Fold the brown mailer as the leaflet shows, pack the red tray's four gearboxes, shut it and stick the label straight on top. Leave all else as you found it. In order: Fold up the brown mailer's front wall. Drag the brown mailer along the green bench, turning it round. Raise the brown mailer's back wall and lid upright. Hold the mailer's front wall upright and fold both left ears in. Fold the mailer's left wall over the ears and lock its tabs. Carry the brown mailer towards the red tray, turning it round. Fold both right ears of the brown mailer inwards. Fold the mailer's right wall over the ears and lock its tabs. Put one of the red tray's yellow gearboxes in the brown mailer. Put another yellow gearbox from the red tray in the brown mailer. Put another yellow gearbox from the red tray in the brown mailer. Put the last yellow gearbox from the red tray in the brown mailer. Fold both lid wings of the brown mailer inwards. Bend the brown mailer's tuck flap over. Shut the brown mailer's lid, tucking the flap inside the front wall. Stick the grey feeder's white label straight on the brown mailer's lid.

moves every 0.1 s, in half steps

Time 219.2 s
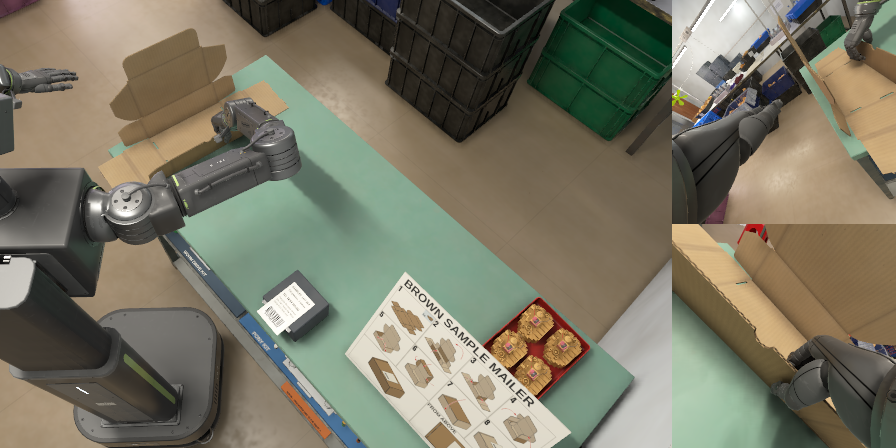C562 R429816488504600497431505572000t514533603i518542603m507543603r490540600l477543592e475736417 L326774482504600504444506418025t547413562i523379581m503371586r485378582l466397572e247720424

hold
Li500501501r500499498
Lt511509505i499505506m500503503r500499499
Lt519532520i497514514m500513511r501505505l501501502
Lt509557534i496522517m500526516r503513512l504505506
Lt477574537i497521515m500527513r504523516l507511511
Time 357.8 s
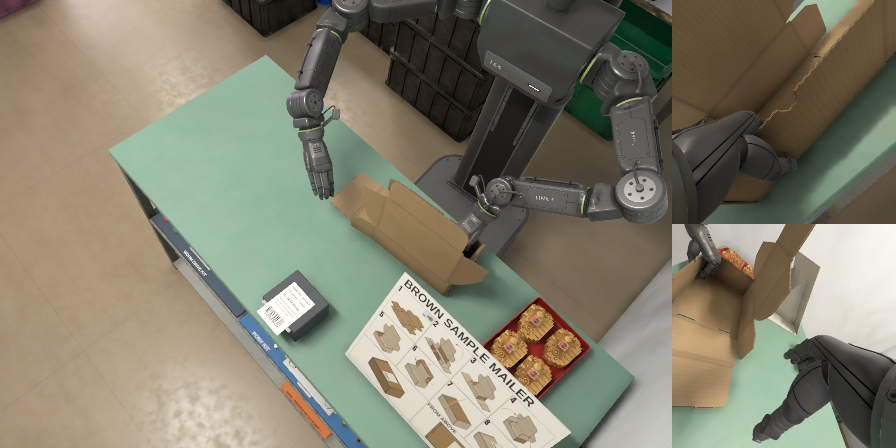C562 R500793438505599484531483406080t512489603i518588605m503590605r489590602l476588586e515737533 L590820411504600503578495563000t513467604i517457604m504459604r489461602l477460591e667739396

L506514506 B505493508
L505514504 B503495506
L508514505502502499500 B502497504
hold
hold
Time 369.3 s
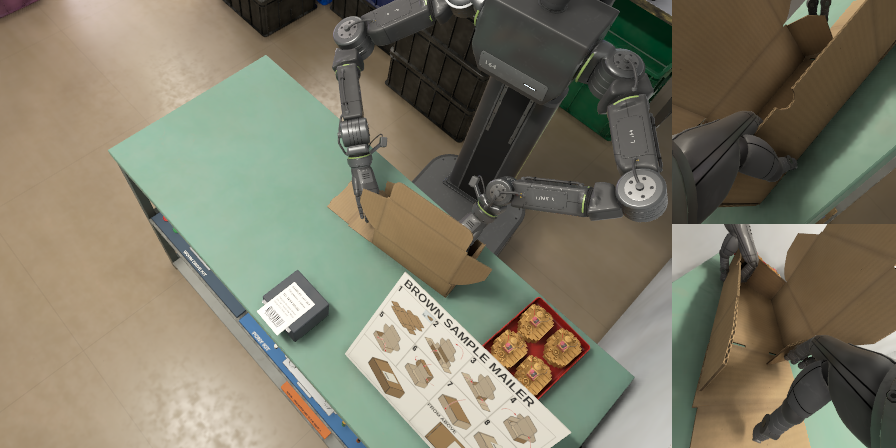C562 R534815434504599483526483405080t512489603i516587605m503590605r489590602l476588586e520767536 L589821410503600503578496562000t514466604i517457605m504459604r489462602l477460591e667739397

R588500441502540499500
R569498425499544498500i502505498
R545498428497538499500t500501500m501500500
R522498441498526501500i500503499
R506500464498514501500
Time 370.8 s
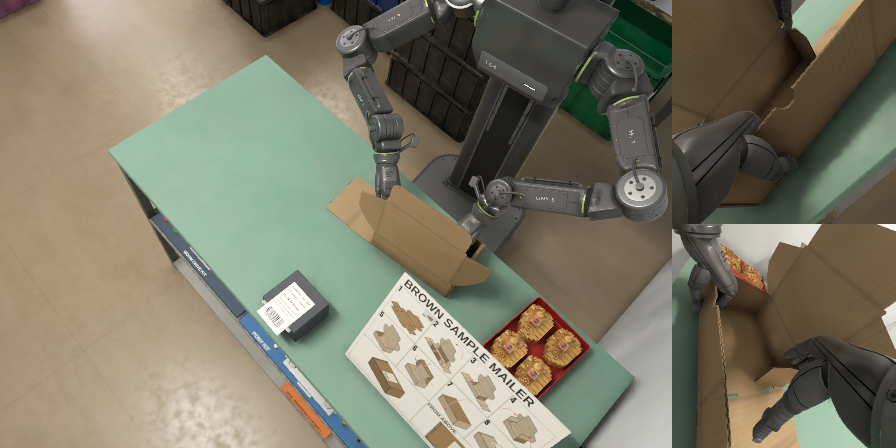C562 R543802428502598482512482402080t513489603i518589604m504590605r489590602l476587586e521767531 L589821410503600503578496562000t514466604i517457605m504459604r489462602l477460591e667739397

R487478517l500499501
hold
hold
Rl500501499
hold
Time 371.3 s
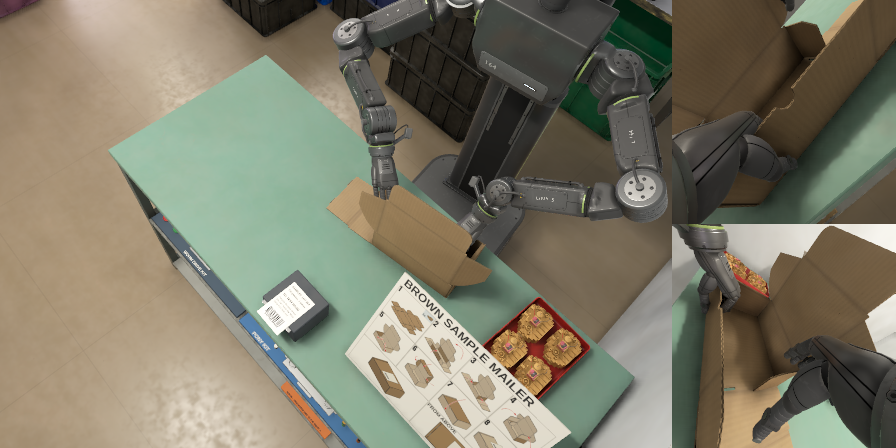C562 R542799430503598483516482403080t513489603i518589604m504590605r489590602l476587586e519765533 L589821410503600503578496562000t514466604i517457605m504459604r489462602l477460591e667739397

hold
R499502498l500501500
R498504497
hold
R499502498
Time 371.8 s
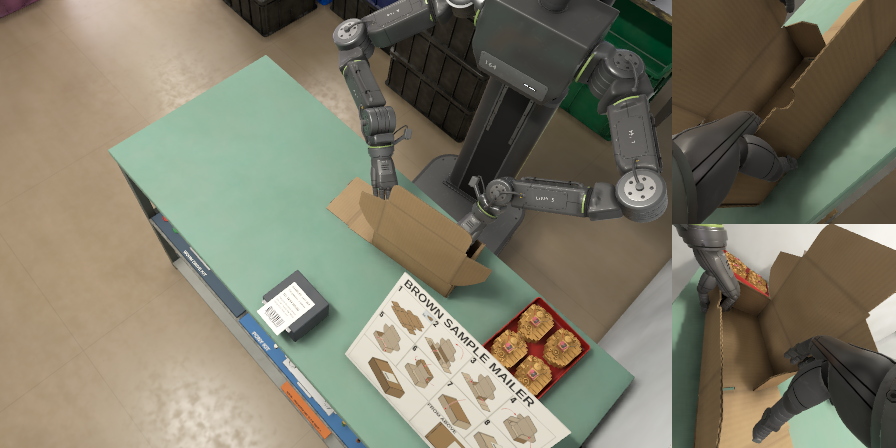C562 R541799430503598483516482403080t513489603i518589604m504590605r489590602l476588585e520765533 L589821410503600503578496562000t514466604i517457605m504459604r489462602l477460591e667739397

hold
hold
R515482535497492499500e489484532 L505520504498500501500
R530468571494482499500 L505518504495500503500
R539476605493474497500 L505518504491498505500
R539502617493472497500 L505518504492498505500
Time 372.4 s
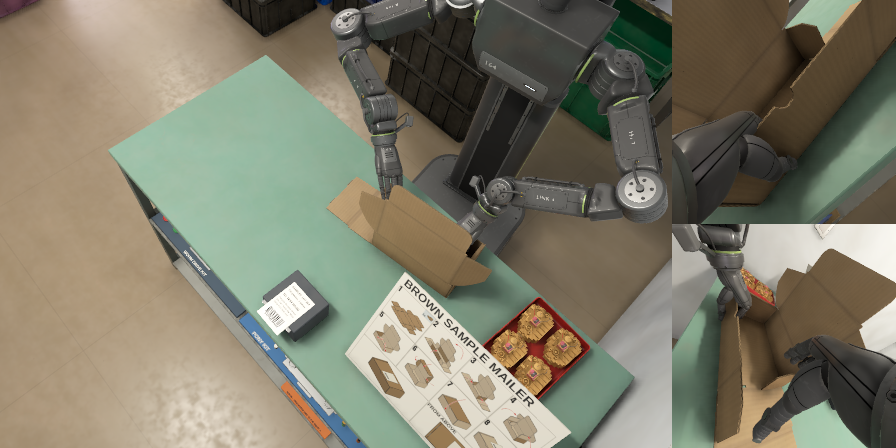C562 R545796440505598480524480405080t513489603i518589604m504590605r489590602l476588586e518762542 L589821410501600500578499562000t514466604i517456605m504459604r489462602l477460591e668740397

R537528616492472495500
R532550609492472495500
R523576580492472495500
R510596546493472497500
R482584509496480498500
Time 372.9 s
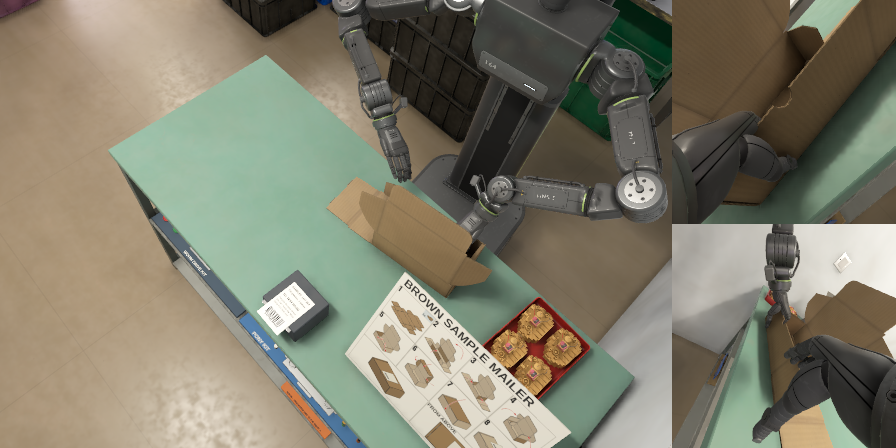C562 R551807460511596476542473414080t513489603i518589604m504590605r489590602l476588586e519759560 L589821410499600498578502563000t514466604i517456605m504459604r489461602l477460591e668741397

R458554481
R448522454
R456508436500502500500
R479502424500512500500
R505502424501522502500l499499501
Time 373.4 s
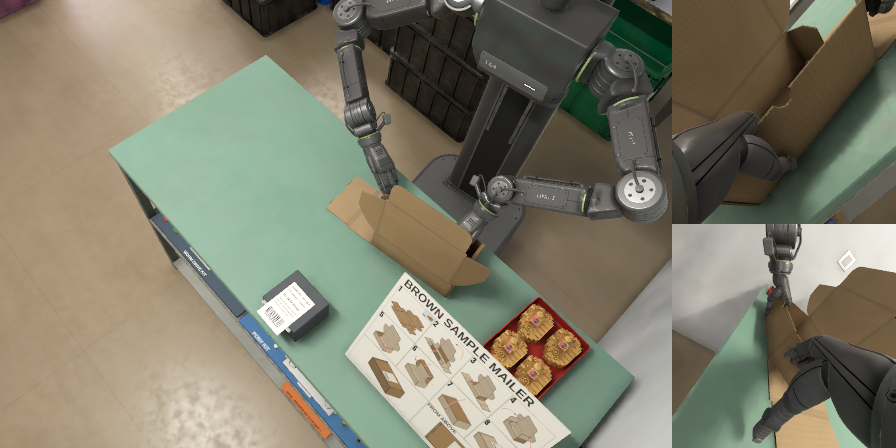C562 R543814451513596475545472415080t513489603i518589604m504590605r490589602l477588585e520764552 L589821410499600498578502562000t514466604i517456605m504459604r489462602l477460591e668741397

R527500434501532502500
R543500448501536502500e512528462
R551498461500536500500e521538473
R554498473498532501500i500503499
R557498481498528501500i500503499
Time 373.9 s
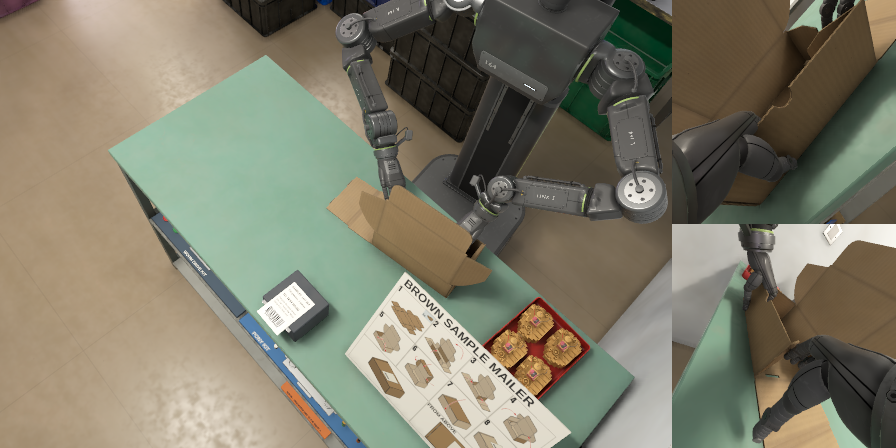C562 R551814439507596474523473406080t513489603i517588605m504590605r489590602l476588586e523771544 L589821410499600498578502562000t514466604i517456605m504459604r489462602l477460591e668741397

R558498487498526501500i501503499 L504518502500500500500
R558498495498520501500
R556500503498516501500
R539500506
hold
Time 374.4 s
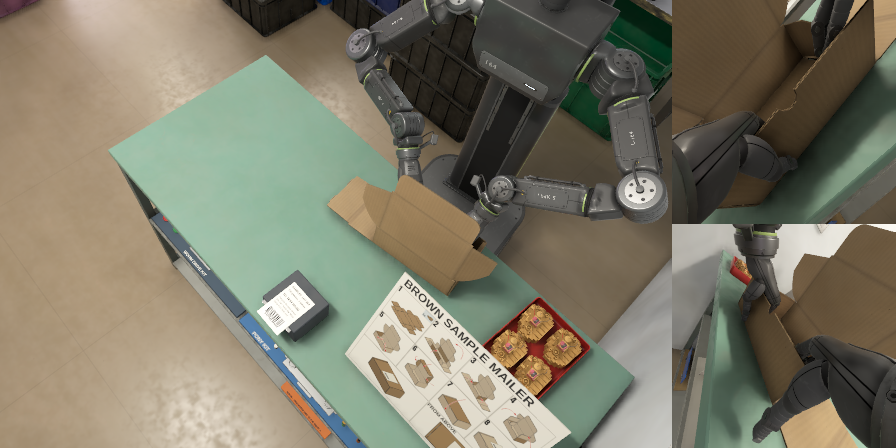C562 R562814438503596472509472404080t513489603i517591603m504590605r489590602l476588586e530781542 L589820410498600497578503562000t514466604i517457605m504459604r489462602l477460591e669741397

hold
R498498501i502498501
R473482498501490502500
R441462496501482502500i503497501
R419436506501470502500
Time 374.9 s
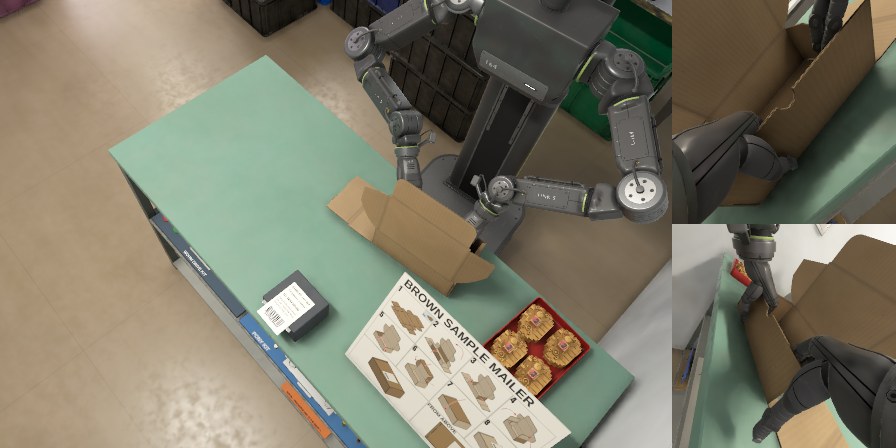C562 R558812438503596473513473405080t513489603i518590604m504590605r489590602l476588586e527778542 L589821410498600497578503562000t514466604i517456605m504459604r489462602l477460591e669741397

R415422522500462500500
R426432532495460496500i499500500
R437456532490462492500i499501500
R445476529486466490500i499501500
R449484527485468491500i499500500
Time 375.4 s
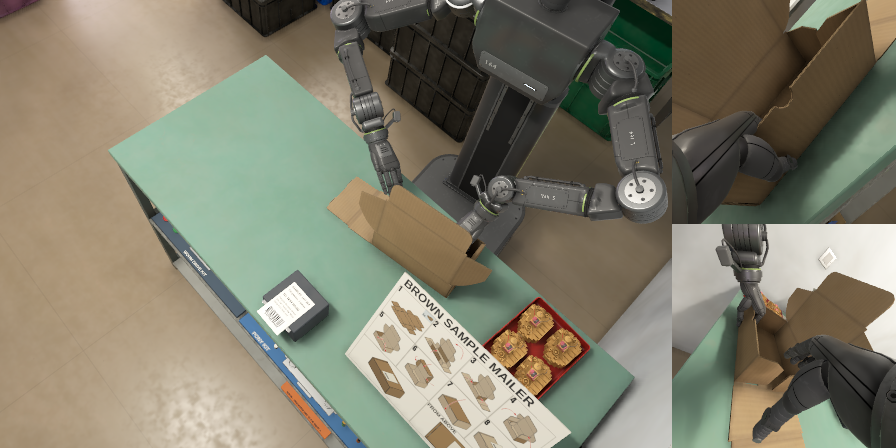C562 R543800444514595471538468413080t513489603i518589604m504590605r489590602l476588586e517760549 L589821410499600497578503562000t514466604i517456605m504459604r489462602l477460591e669741397

R450486526483468492500
R453488527483468492500
R453488527485466491500
R456488525485468491500
R470490516489478493500
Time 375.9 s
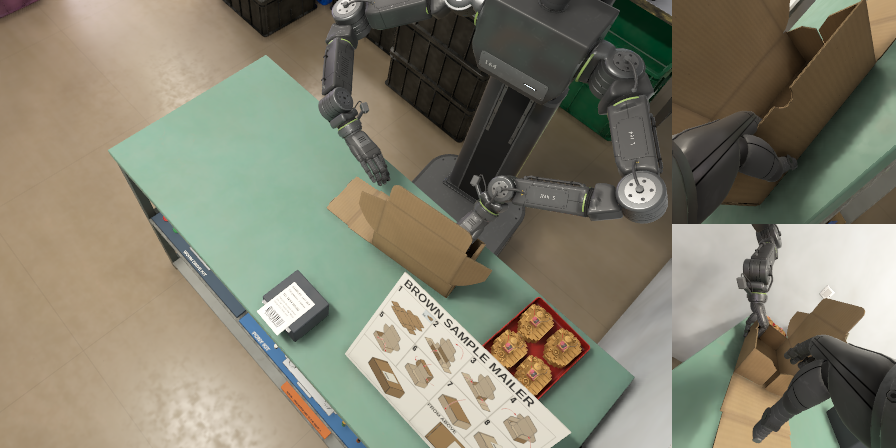C562 R533797449527590465555456429080t513489603i518589604m504590605r489590602l476588586e519762552 L589821410499600497578503562000t514466604i517456605m504459604r489462602l477460591e669741397

R486496508
R498500501500496500500
R500500500
hold
hold
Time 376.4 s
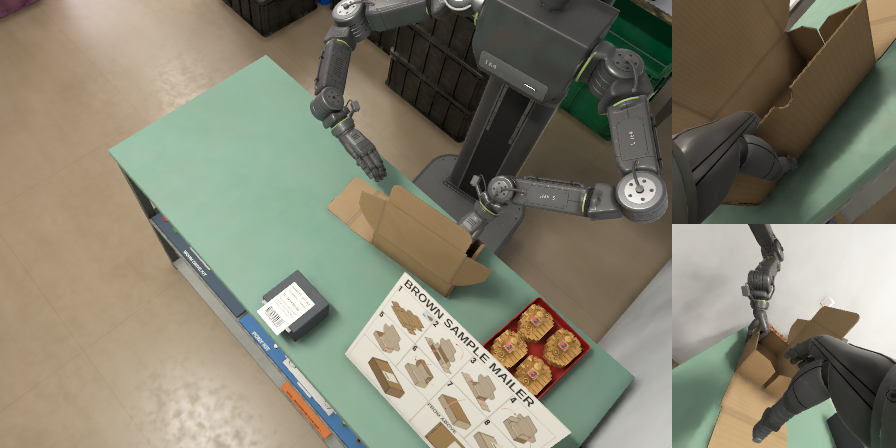C562 R531796450530588464558453433080t513489603i518589604m504590605r489590602l476588586e519762551 L589821410499600497578503562000t514466604i517456605m504459604r489462602l477460591e669741397

R493492469
R484482440501498502500
R476476416504496502500e493498405
R471478412504496502500e496492399
R462484415502496503500e501488396
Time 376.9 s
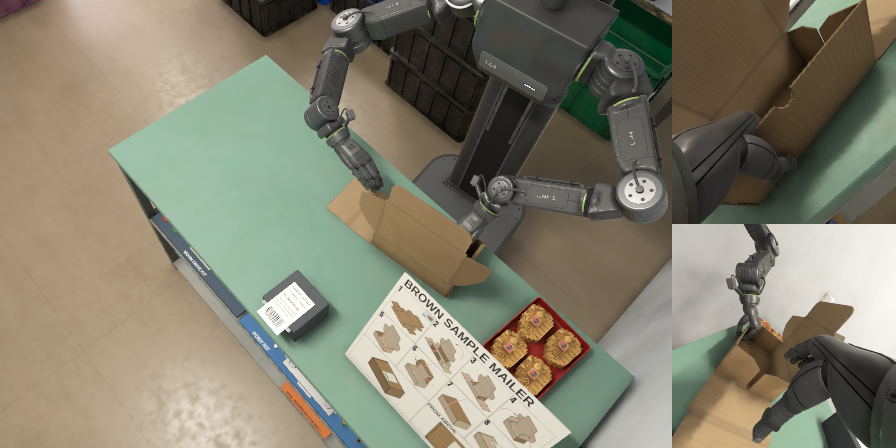C562 R527793439531589466559455433080t513489603i518589604m504590605r489590602l476588586e518763538 L589821410499600497578503562000t514466604i517456605m504459604r489462602l477460591e669741397

R455490424502496503500e508486399
R466494448
R480500479 L503514501503498498500
R487512536496496498500l499501499 L501490497513498490500
R485530582491490494500 L499464494522498482500
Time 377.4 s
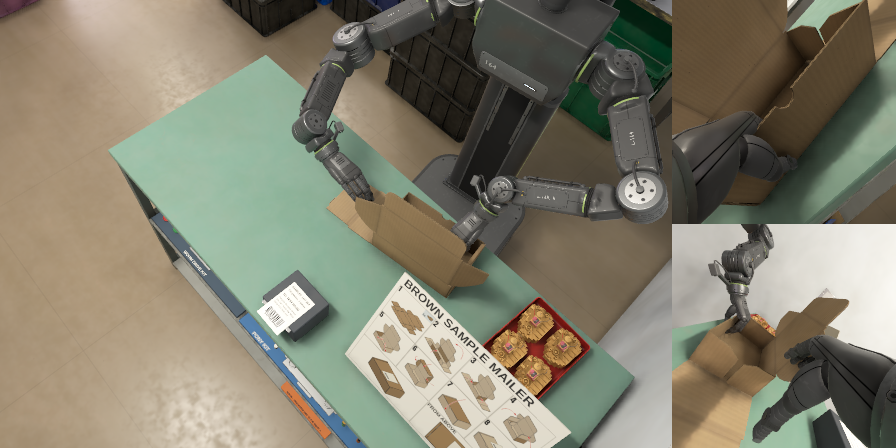C562 R521792430531590468561455435080t513489603i518589604m504590605r489590602l477587586e519761526 L589820410500600500578500562000t515466604i517456605m504459605r489462602l477460591e668740397

R488552609488486489500 L495452492524500478500
R495572606487484487500 L493450493523500481500e479440497
R511592575487484487500 L494460494520500483500e480450498
R521602541490486487500l500502499 L492464491520500483500
R521578515495490491500 L491464485523500481500
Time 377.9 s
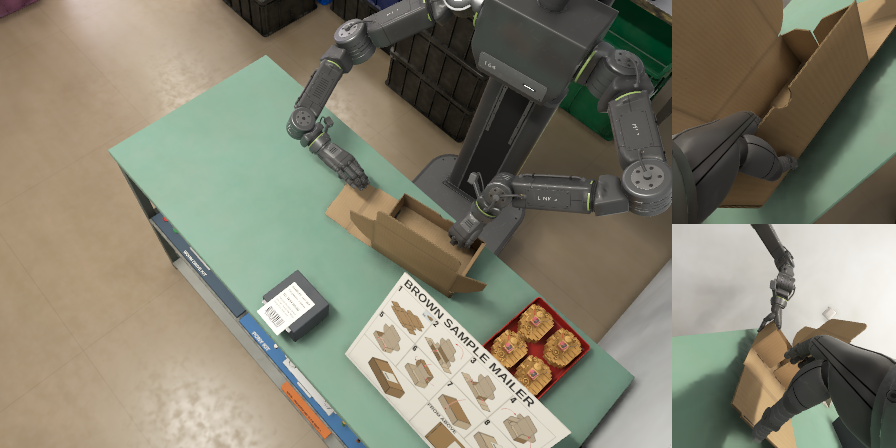C562 R520808448542583463563444446080t513489603i518589604m504590605r489590602l477586587e522770537 L588811409514598516576479561000t515465604i517456605m504459605r489462602l477460591e665730397

R517542501 L489462483525500480500
R526512484500498500500 L491470489518500484500
R542498469e503504486 L495482496
R541482472
R530466479 L503502501498500501500
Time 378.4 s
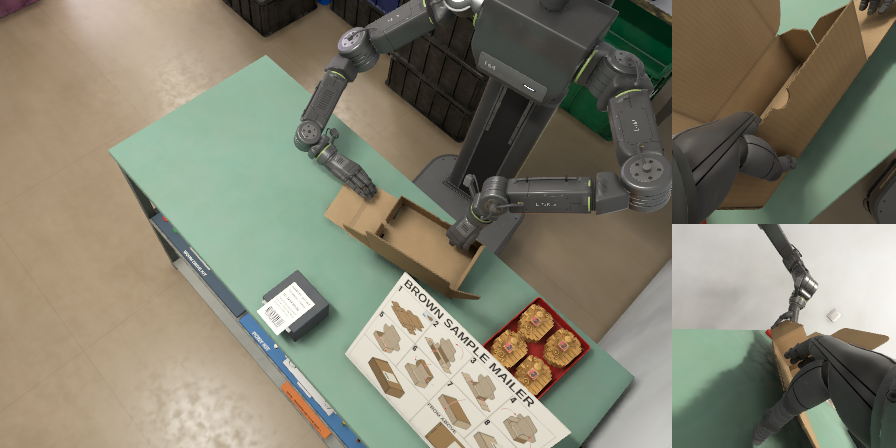C562 R526812445544582464563443448080t512486602i518589604m504590605r489590602l477588586e524773534 L587806407524593528574464557000t514466604i517456605m504459605r489462602l477460591e663726397

R525454484 L506516510491500508500
R526448481t501505502 L512536519480500517500i498523486r501503498
R535444473 L516550525474500523500
R547442466t501505502 L516552526471500525500e513540499
R560450456t501505501 L513548520474498523500
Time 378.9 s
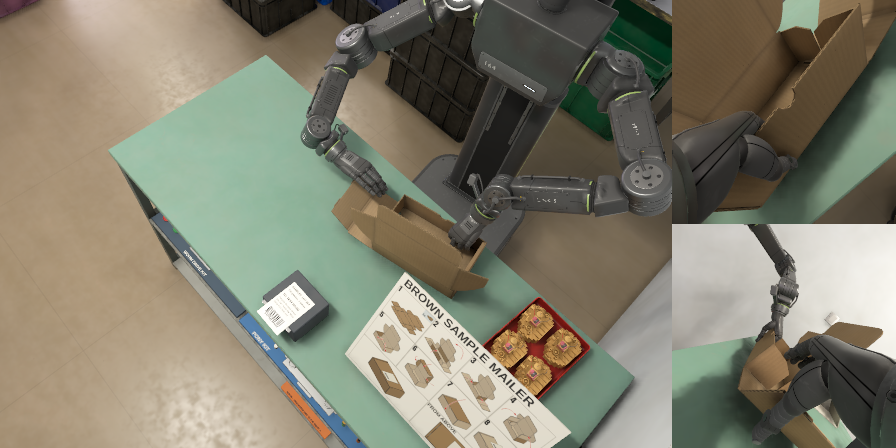C562 R531803441544582464564443448080t513488603i518589604m504590605r489590602l477588586e522770534 L589812409515597517576477560000t515466604i518456605m504459605r489463601l477460591e665730397

R565462450 L507542515476500522500
R566478447e506500464 L505540508479500520500
R564490451t501501500 L504536507480500517500
R556500458t499500500 L503524505487500513500
R545506467t501501501 Lt504460471i498524486r501501500
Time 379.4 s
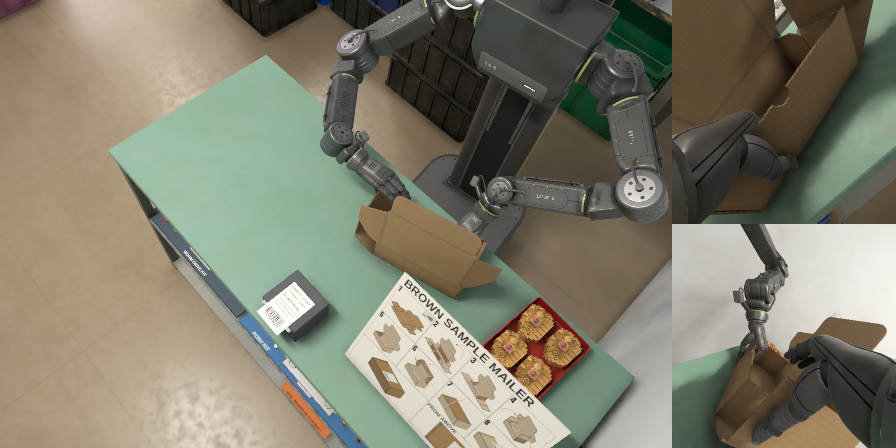C562 R546796430544582464564443448080t513487601i518589604m504590605r489590602l477588586e523770528 L589820410500600498578501563000t515465604i518455605m504459604r490464601l477460591e668739397

R528508478t499503501
Rt503503501
Rt502504501 Li498523486r501503498
Rt502504501
hold
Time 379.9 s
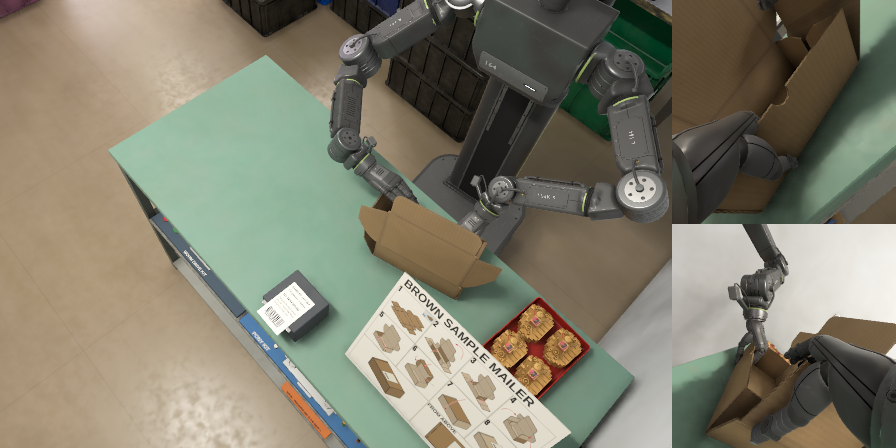C562 R549797427544582464564443448080t514487602i518589604m504590605r489590602l477588586e524771525 L589821410499600498578503563000t515465604i518455605m504459604r491464601l477460591e668740397

Rt503504502
Rt501504502
Rt502504502
Rt502504501
Rt503504501
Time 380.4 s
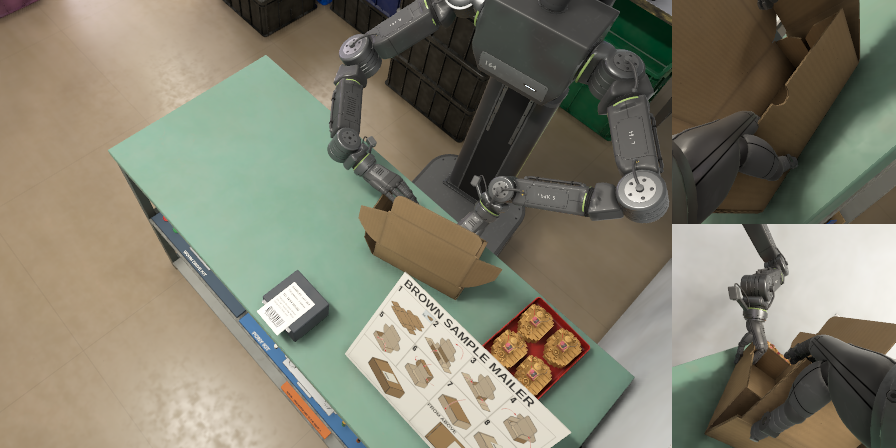C562 R549797427544582464564443448080t515489603i518589604m504590605r489590602l477588586e524771525 L589821410499600498578503563000t515465604i518455605m504459604r491464601l477460591e668740397

hold
hold
Rt501502501
Rt500502500
Rt500502500
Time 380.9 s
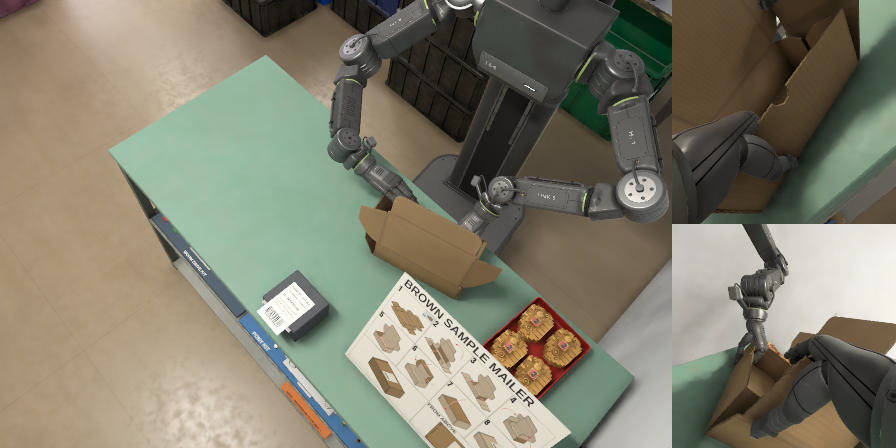C562 R549797427544582464564443448080t515490603i518589604m504590605r489590602l477588586e524771525 L589821410499600498578503563000t515465604i518455605m504459604r491464601l477460591e668740397

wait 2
Rt502502501
Rt501502501
Rt501503501
Rt500504501
Rt500505501
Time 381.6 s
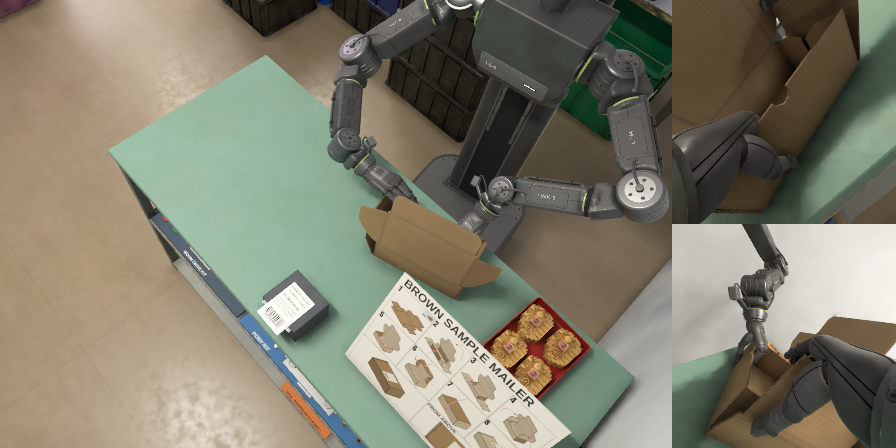C562 R549797427544582464564443448080t515492603i518589604m504590605r489590602l477588586e524771525 L589821410499600498578502563000t515465604i518455605m504459604r491464601l477460591e668740397

hold
hold
hold
Rt500502500
Rt500501499
Rt500500499
